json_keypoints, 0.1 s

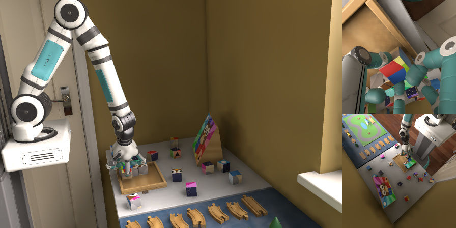R 369 58 69, -1 39 -92, 1 92 39, 36, tips 0 -31 147, 26 -8 108, 14 19 147, -13 19 146, -25 -8 108. Base. Camera 258 -1185 631, 24 93 -27, 96 -26 -6
{"arm": {"points": [370.5, 11.0, 179.2, 368.8, 31.9, 57.8, 369.4, 83.8, 79.7], "thumb": [0.0, -31.4, 146.5], "index": [25.9, -8.2, 108.3], "middle": [13.7, 19.3, 146.8], "ring": [-13.1, 19.5, 146.4], "little": [-25.4, -8.2, 108.3]}, "base": [0.0, 0.0, 0.000]}

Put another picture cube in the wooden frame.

{"arm": {"points": [368.5, 13.3, 167.5, 367.2, 40.8, 48.8, 367.6, 79.1, 65.0], "thumb": [0.0, -17.9, 141.0], "index": [26.0, -8.2, 108.3], "middle": [11.1, 8.6, 142.3], "ring": [-10.6, 9.4, 142.1], "little": [-25.5, -8.2, 108.2]}, "base": [-0.1, -0.2, 0.000]}
